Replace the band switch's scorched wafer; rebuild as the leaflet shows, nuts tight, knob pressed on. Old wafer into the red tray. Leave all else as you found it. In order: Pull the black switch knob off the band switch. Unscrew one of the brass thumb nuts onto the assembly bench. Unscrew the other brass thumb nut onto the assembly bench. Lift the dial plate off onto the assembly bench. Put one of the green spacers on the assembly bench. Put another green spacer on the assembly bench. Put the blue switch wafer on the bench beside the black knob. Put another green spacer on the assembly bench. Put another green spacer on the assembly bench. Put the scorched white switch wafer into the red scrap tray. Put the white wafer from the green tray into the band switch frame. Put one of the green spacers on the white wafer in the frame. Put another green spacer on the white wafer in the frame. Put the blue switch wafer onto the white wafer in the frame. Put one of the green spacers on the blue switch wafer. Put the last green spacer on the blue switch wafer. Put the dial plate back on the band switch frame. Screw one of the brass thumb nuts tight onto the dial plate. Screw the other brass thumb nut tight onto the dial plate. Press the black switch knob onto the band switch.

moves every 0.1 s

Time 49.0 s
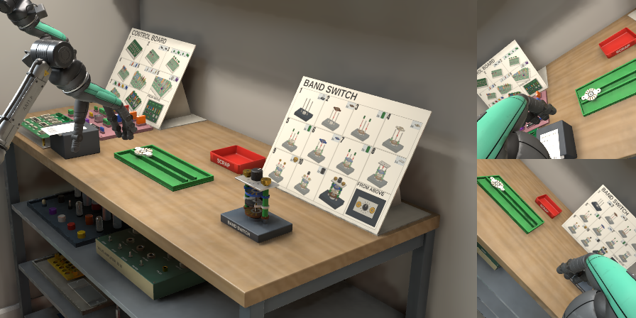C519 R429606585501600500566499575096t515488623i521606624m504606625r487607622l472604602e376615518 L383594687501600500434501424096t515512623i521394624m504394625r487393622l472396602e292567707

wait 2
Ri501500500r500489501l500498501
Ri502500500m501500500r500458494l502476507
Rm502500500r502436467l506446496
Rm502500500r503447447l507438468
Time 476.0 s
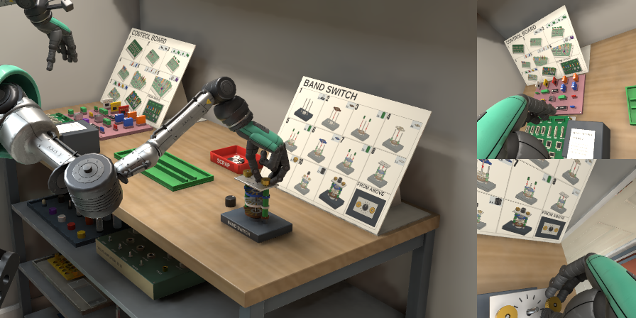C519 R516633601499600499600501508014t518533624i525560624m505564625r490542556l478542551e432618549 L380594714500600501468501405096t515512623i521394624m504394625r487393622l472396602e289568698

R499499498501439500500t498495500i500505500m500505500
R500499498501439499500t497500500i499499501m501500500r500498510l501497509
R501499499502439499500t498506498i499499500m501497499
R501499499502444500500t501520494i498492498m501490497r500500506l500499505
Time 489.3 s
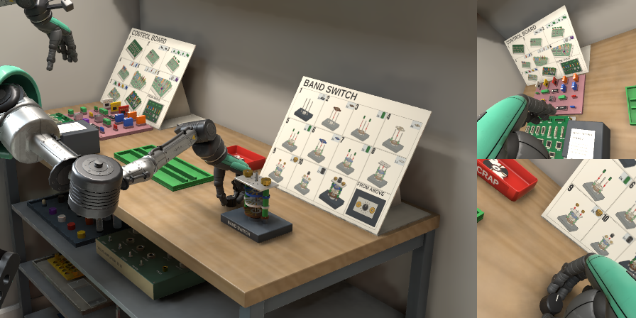C519 R497661637500600500580500560024t515528625i524567625m506566626r490540566l478539559e433618550 L380594714500600501468501405096t515512623i521394624m504394625r487393622l472396602e289568698

Rt501507498i500497499m500497498r500500499l501500499
R499500500t501512497i499496499m500496498r500500497l501500497
Rt501514496i499493498m500492498
Rt501512497r500500497
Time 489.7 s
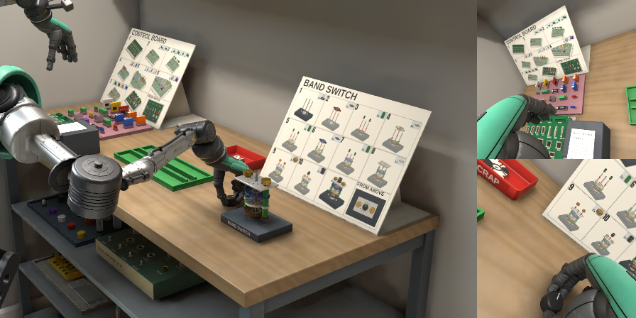C519 R497662637500600500580500560018t516532623i524566625m506564625r490540563l479539557e433618550 L380594714500600501468501405096t515512623i521394624m504394625r487393622l472396602e289568698

Ri499493498r500500497l501501497
Rt500512497
Rr500500497
R500498500r500501497l500500498
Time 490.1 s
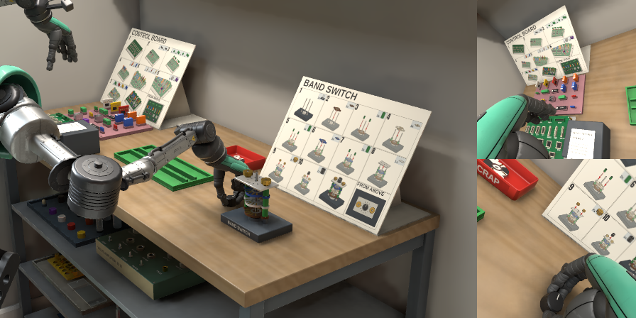C519 R497662637500600500580500560018t515532624i524565625m506564625r490540560l479540554e433618550 L380594714500600501468501405096t515512623i521394624m504394625r487393622l472396602e289568698

R500489500e502496501
R500478500r500501497l500500498e503494501
R500467500
R500459500
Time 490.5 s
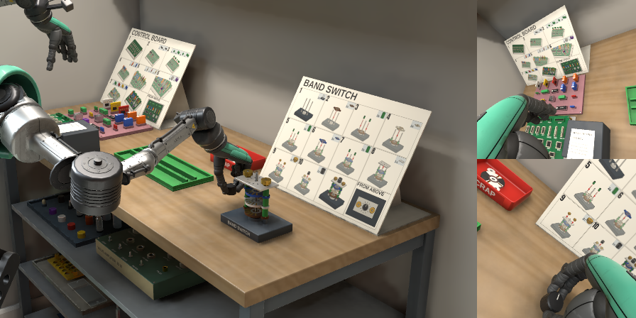C519 R497652637500600500580499560018t515532624i524565625m506564625r490541557l479540552e434616550 L380594714500600501468501405096t515512623i521394624m504394625r487393622l472396602e289568698

R501449499r500501499l500501499
R503444495
R509448481499499500500e505493503
R516458466t501513496r500501499l500501499
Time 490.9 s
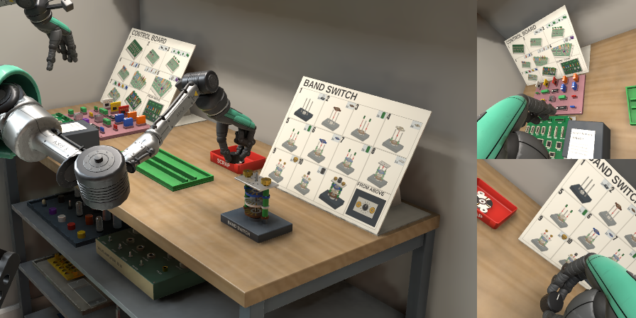C519 R499632634501600500580499560018t515532624i524565625m506564625r490542557l478541551e436615552 L380594714500600501468501405096t515512623i521394624m504394625r487393622l472396602e289568698

R521474453
R524486448
R523493450
R519496459
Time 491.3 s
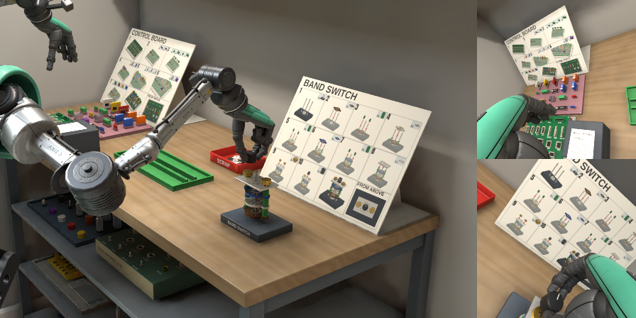C519 R509624612500600500580500560018t515532624i524565625m506564625r490542556l478542551e434617550 L380594714500600501468501405096t515512623i521394624m504394625r487393622l472396602e289568698

R512503473
R506508486
R502507495
hold
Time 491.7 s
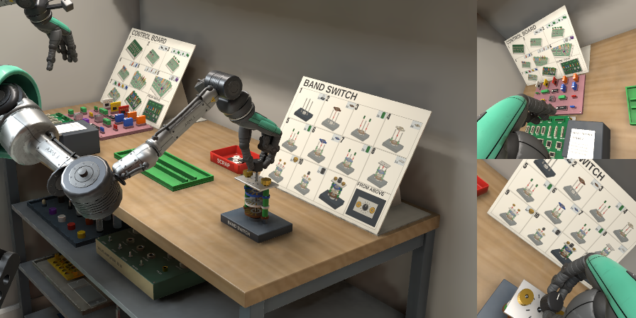C519 R511627606500600500580500560018t515532624i524565625m506564625r490542556l478542551e432618549 L380594714500600501468501405096t515512623i521394624m504394625r487393622l472396602e289568698

hold
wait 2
R500500499500499500500
R500501498500496500500
R499502497500494500500e498498497
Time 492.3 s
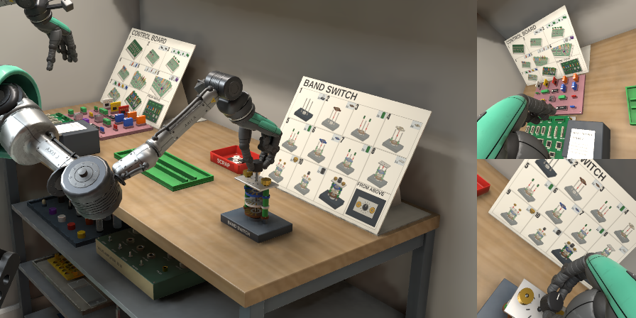C519 R511627606500600500579500561018t515532624i524565625m506564625r490542556l478542551e432618549 L380594714500600501468501405096t515512623i521394624m504394625r487393622l472396602e289568698

R499502497500495500500
R499502498
hold
R500501500
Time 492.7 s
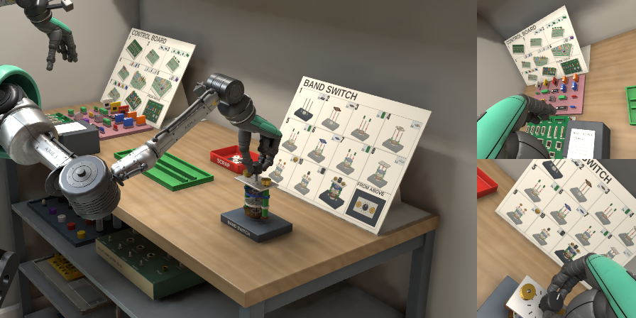C519 R511628605500600500576500566018t515532624i524565625m506564625r490542556l478542551e431618548 L380594714500600501468501405096t515512623i521394624m504394625r487393622l472396602e289568698

hold
R500501500
R500501500
R500500500
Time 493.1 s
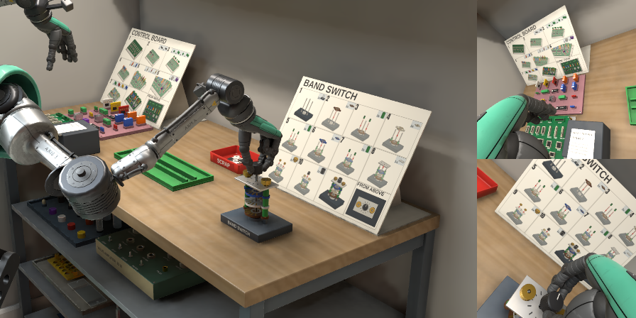C519 R511628605500600500576500565018t515532624i524565625m506564625r490542556l478542551e431618548 L380594714500600501468501405096t515512623i521394624m504394625r487393622l472396602e289568698

hold
hold
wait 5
R500500500
R500501500501500500500
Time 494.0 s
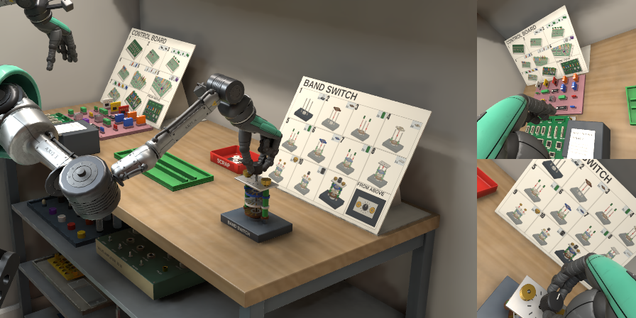C519 R511628606500600500576500565018t515532624i524565625m506564625r490542556l478542551e431618548 L380594714500600501468501405096t515512623i521394624m504394625r487393622l472396602e289568698

hold
R500501500
hold
R500501500
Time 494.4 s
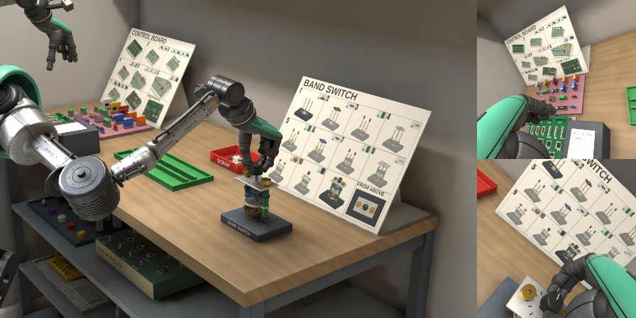C519 R511629606500600501576500565018t515532624i524565625m506564625r490542556l478542551e431618548 L380594714500600501468501405096t515512623i521394624m504394625r487393622l472396602e289568698

hold
R499501500
hold
R500501500
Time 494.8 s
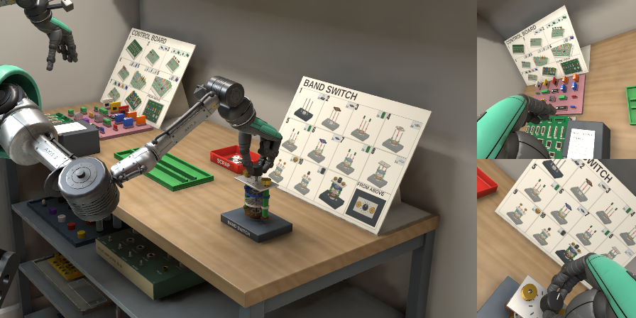C519 R511629606500600501576500565018t515532624i524565625m506564625r490542556l478542551e431618548 L380594714500600501468501405096t515512623i521394624m504394625r487393622l472396602e289568698

hold
R500501500
hold
hold
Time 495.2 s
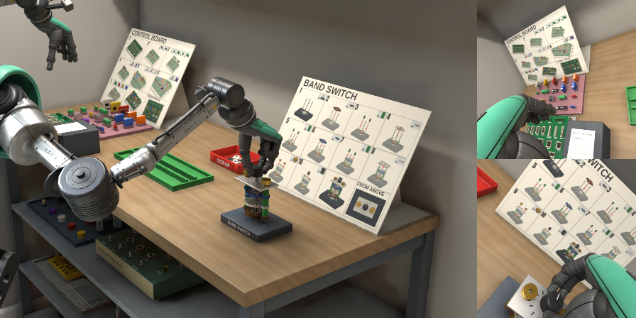C519 R511630606500600501576500565018t515532624i524565625m506564625r490542556l478542551e431619548 L380594714500600501468501405096t515512623i521394624m504394625r487393622l472396602e289568698

R499501500
hold
R500501500t500513496i500494499m499493497r499501500
hold
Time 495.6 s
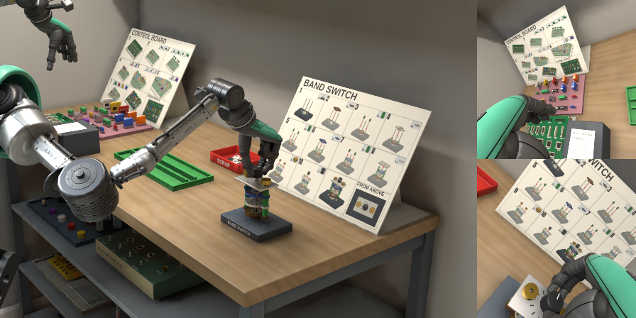C519 R511630606500600501576500565018t515532624i524566625m506564625r490543556l478542551e431619547 L380594714500600501468501405096t515512623i521394624m504394625r487393622l472396602e289568698

R500501500
hold
hold
R500501500
hold
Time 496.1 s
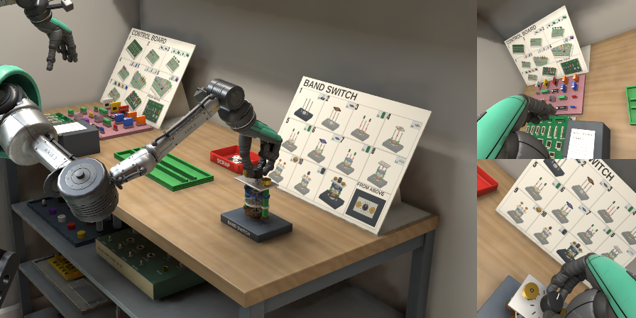C519 R511631606500600501576500565018t515532624i524565625m506564624r490543556l478542550e430619547 L380594714500600501468501405096t515512623i521394624m504394625r487393622l472396602e289568698

R499501500
hold
R500501500
hold
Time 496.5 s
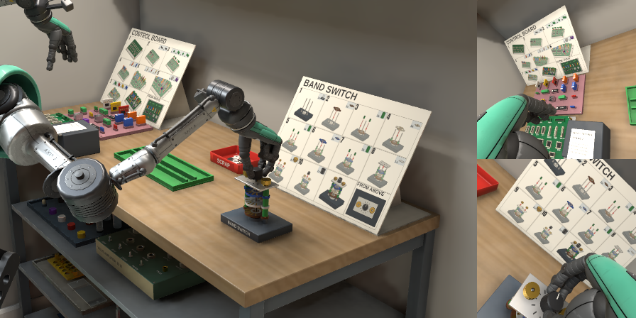C519 R511631606500600501576500565017t515532624i524565625m506564624r490543556l478542550e430619547 L380594714500600501468501405096t515512623i521394624m504394625r487393622l472396602e289568698

R500501500
hold
hold
hold
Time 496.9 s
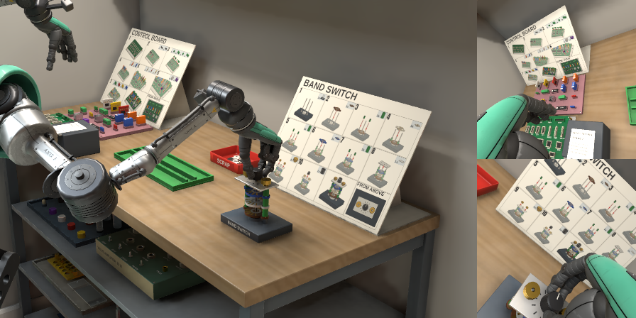C519 R511632606500600501576500565017t515532624i524565625m506564624r490543556l478542550e430619547 L380594714500600501468501405096t515512623i521394624m504394625r487393622l472396602e289568698

hold
R499500499
R499501499
hold
hold
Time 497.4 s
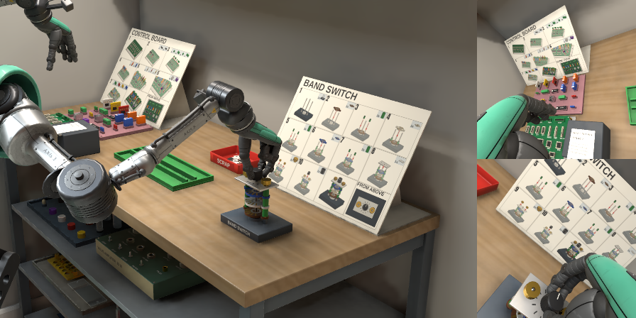C519 R511632606500600501576499565017t515532624i524565625m506564624r490543556l478542550e430619547 L380594714500600501468501405096t515512623i521394624m504394625r487393622l472396602e289568698

R500500500
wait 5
Rt500508498i499496499m500496499
Rt500501500i500499500m500499500
Rt500499500i500501500m500501500
Rt500499500i500502500m500502500
Rt500498500i500502500m500502500
Rt500498500i500503500m500503500
Rt500497500
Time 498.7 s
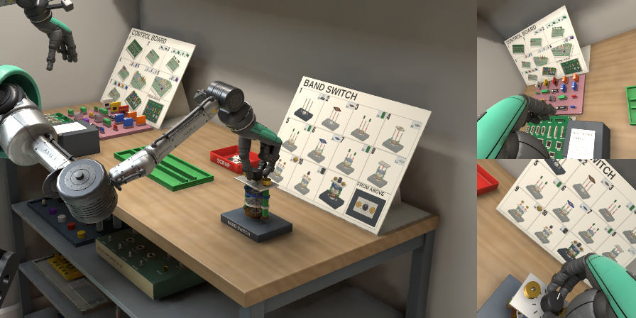C519 R511632606500600501576500565022t515530624i524568625m506566625r490543556l478542550e430619547 L380594714500600501468501405096t515512623i521394624m504394625r487393622l472396602e289568698

Rt500496500i500501500r500498503l500499503
Rr500497504
Rt500497500m500501500r500498507l501498506
R500497499i499500500l501499503
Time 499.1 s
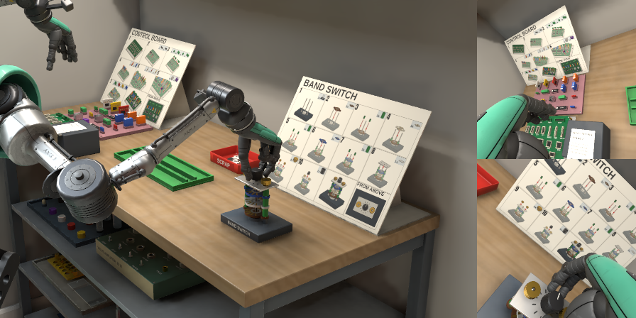C519 R511632606500600501576500565028t515526624i524569625m506568625r490541559l478541553e430619547 L380594714500600501468501405096t515512623i521394624m504394625r487393622l472396602e289568698

R500491499m501501500r501499503
R500486500r500500502l500500502
R499484501r500500502
R500487501t500504500i500496500m500496500r500500503l501499504
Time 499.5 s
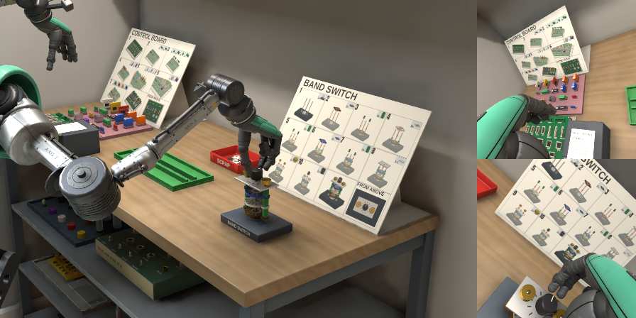C519 R511628606500600501576500565030t515525624i523569625m507569625r490540564l478540557e431618548 L380594714500600501468501405096t515512623i521394624m504394625r487393622l472396602e289568698

R501493501i500495500
R502498501i500495500m500496500
Rt500503500i500495500m500496500
Rt500503500i500495500m500496500
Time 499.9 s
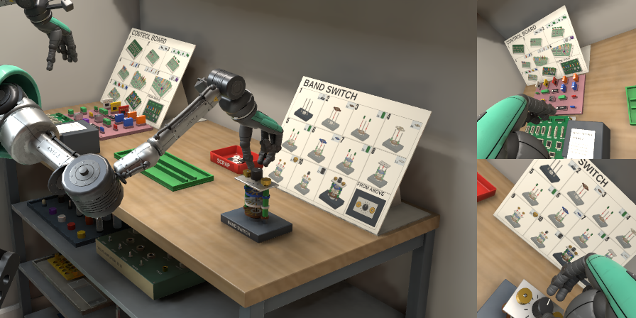C519 R512625606500600501576500565021t515528624i523564625m506565625r490540566l479539560e432617549 L380594714500600501468501405096t515512623i521394624m504394625r487393622l472396602e289568698

Rt500503500i500495500m500496500
Rt500503500i500495500m500496500
Rt500503500i500495500m500496500
Rt500504500i500495500m500496500
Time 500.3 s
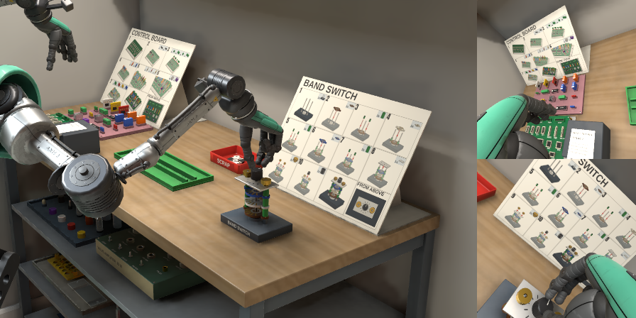C519 R512625606500600501576500565011t515532624i524558626m506560625r490540566l479539560e432617549 L380594714500600501468501405096t515512623i521394624m504394625r487393622l472396602e289568698

Rt500504500i500494500m500496500
Rt500504500i500494500m500495500
Rt500504500m500495500
Rt500504500m500495500
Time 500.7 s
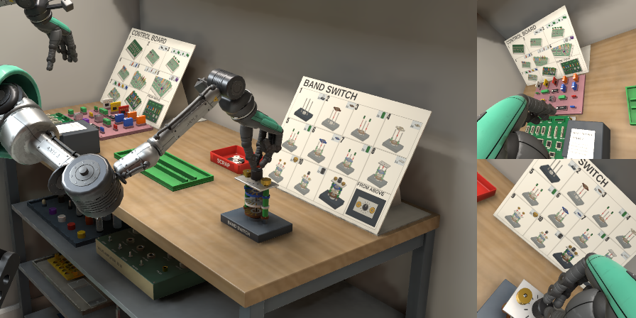C519 R512626606500600501576500565001t515537624i524551626m506554625r490540566l479539560e432617549 L380594714500600501468501405096t515512623i521394624m504394625r487393622l472396602e289568698

R500500500t500504500m500496500
R500502500t500504500
R500503500t500504500
R500503500t500504499i499498499m500498499r500500499l500500499
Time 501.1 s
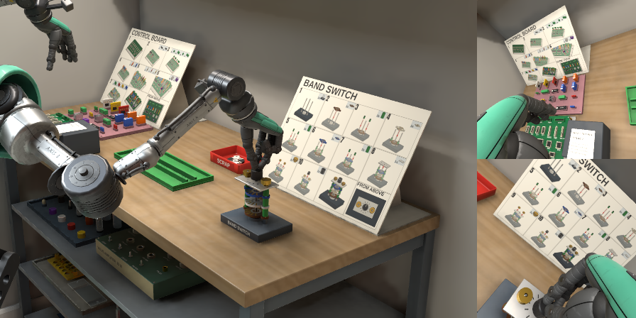C519 R512626606500600501576500565000t515540625i524551626m507551625r490540566l479539560e432618549 L380594714500600501468501405096t515512623i521394624m504394625r487393622l472396602e289568698

R500503500t501511496i499494497m499494497r500500498l500500498
R500504500t501508497i499495498m499495498r500500497l501500497
R500505500t502516494i498492497m499492496r500500497
R500507500t502519492i497491496m499492495r500500497l501500497
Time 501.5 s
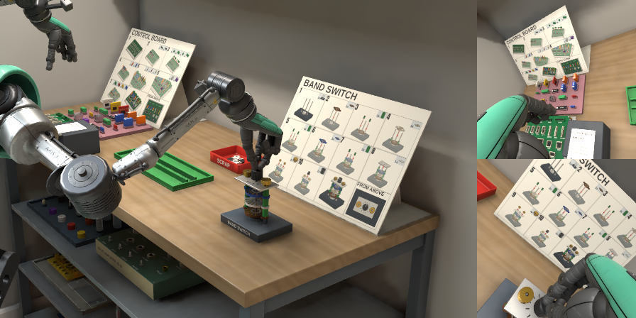C519 R511627606500600501576499565000t515542624i524549625m506549625r490540564l479539557e432618548 L380594714500600501468501405096t515512623i521394624m504394625r487393622l472396602e289568698

R501508500r500500497
R501510500r500500497l500500497
R502511500r500500497
R502512500r500500497l500500498
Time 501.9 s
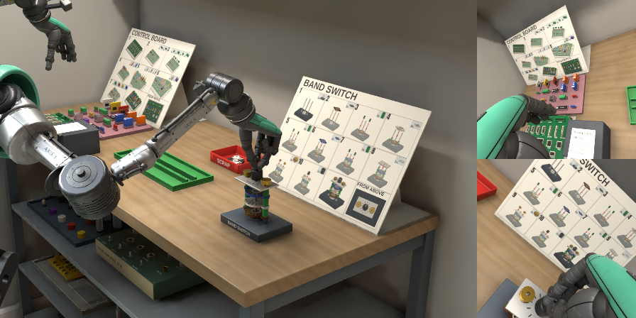C519 R511627606501600501576499566000t514543624i523549625m505548624r490540560l479539554e432618548 L379594714501600501468501405096t515512623i521394624m504394625r487393622l472396602e289568698

R502514500l500501498
R502515500r500501498
R503517500
R503518500l500501499
